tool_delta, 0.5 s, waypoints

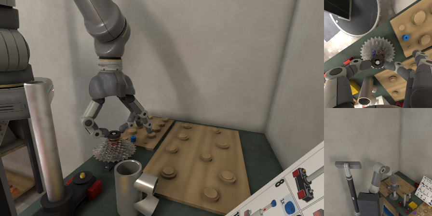R -128 227 448, 0 100 0, 79 0 61, 30, tips 0 -29 158, 30 100 174, 0 25 160, -30 101 173. Camera 320, 1 31 95, 100 -4 0

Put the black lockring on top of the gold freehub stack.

R499499505500499500481t500503498i500500500m500494498r500499501
